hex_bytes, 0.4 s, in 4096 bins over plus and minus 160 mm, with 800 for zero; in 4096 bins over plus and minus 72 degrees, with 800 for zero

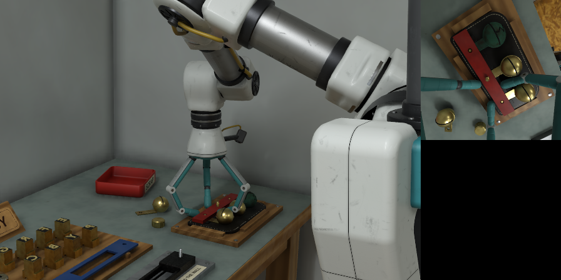R 12 538 1302, 5 100 -2, 3 -2 -100, 42, tips 0 -27 167, 23 14 167, -24 14 167. Base. Camera 534, 1 27 96, 100 -3 0

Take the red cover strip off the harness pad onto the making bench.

800800800800800800CE48008277EE7D57EB7EB8297EB7F2800800800
